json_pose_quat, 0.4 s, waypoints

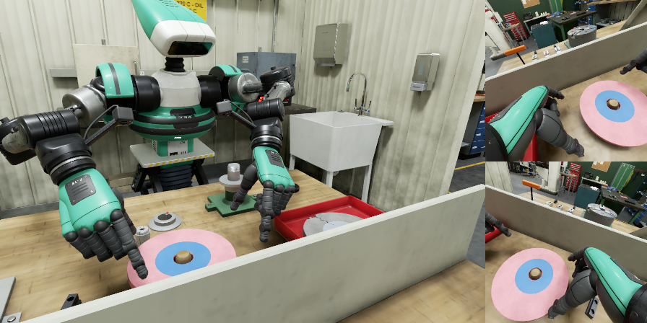R 647 -305 94, 6 39 -92, 99 -11 1, 71, tips 15 -12 123, 15 104 124, 6 44 74, -10 41 66, -22 39 59. L 667 -109 95, -5 -39 -92, -99 12 0, 71, tips 15 12 123, 15 -105 124, 6 -43 75, -10 -40 66, -21 -39 59. Base. Camera 1045 -377 365, -79 52 -33, 55 84 2
{"right": {"position": [0.647, -0.305, 0.094], "rotation": [0.130, -0.729, -0.654, -0.155], "gripper": 0.071, "thumb": [0.015, -0.012, 0.123], "index": [0.015, 0.104, 0.124], "middle": [0.006, 0.044, 0.074], "ring": [-0.010, 0.041, 0.066], "little": [-0.022, 0.039, 0.059]}, "left": {"position": [0.667, -0.109, 0.095], "rotation": [0.150, 0.651, -0.732, 0.132], "gripper": 0.071, "thumb": [0.015, 0.012, 0.123], "index": [0.015, -0.105, 0.124], "middle": [0.006, -0.043, 0.075], "ring": [-0.010, -0.040, 0.066], "little": [-0.021, -0.039, 0.059]}, "base": [0.000, 0.000, 0.000]}

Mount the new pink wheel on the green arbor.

{"right": {"position": [0.642, -0.326, 0.094], "rotation": [0.136, -0.728, -0.653, -0.157], "index": [0.015, 0.105, 0.124], "ring": [-0.010, 0.040, 0.066], "little": [-0.021, 0.039, 0.059]}, "left": {"position": [0.664, -0.131, 0.095], "rotation": [0.152, 0.650, -0.732, 0.137], "ring": [-0.010, -0.040, 0.067]}}
